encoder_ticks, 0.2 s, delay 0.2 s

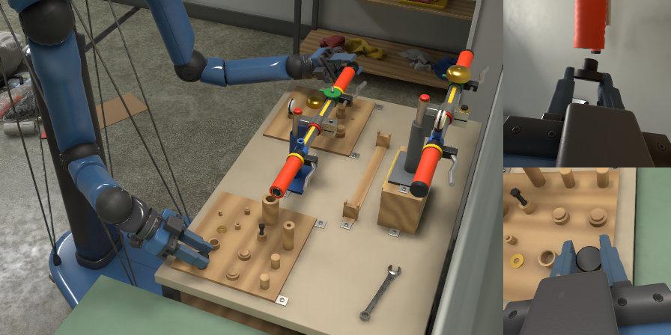R joints 39 -2 114 44 -77 -50, 517 -376 36, 80 22 -56, 27 -96 0, 32. L joints 23 7 89 119 -48 146, 637 296 171, 84 -35 42, 49 14 -86, 32. Torso joints 632. Base. Camera 1016 -1218 1088, -32 70 -64, 91 40 -1
2492,2028,3347,2545,1173,1474,32,2311,2130,3055,3398,1506,3708,32,632,0,0,2048

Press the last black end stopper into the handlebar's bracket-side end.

2487,2073,3354,2587,1124,1584,0,2311,2131,3054,3398,1506,3707,0,632,0,0,2048
